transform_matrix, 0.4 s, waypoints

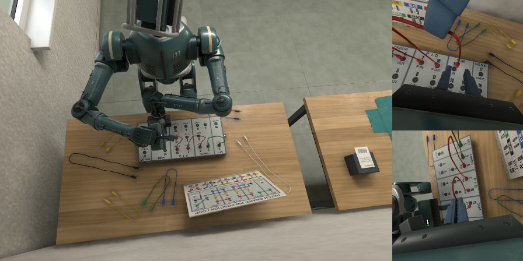R 451 -12 244, -21 40 -89, 98 5 -21, 3. L 419 -46 152, 64 0 -76, -1 -100 -1, 30. Base. Camera 782 43 1243, -33 8 -94, 11 99 4
right matrix: 0.040 0.978 -0.207 0.451 0.916 0.047 0.399 -0.012 0.400 -0.206 -0.893 0.244; gripper: 0.003
left matrix: 0.764 -0.006 0.645 0.419 -0.011 -1.000 0.003 -0.046 0.645 -0.009 -0.764 0.152; gripper: 0.030
base: 0.000 0.000 0.000

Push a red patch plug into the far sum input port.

right matrix: 0.040 0.977 -0.207 0.451 0.916 0.047 0.399 -0.012 0.400 -0.206 -0.893 0.244; gripper: 0.006
left matrix: 0.763 -0.008 0.646 0.453 -0.011 -1.000 0.001 -0.050 0.646 -0.008 -0.763 0.110
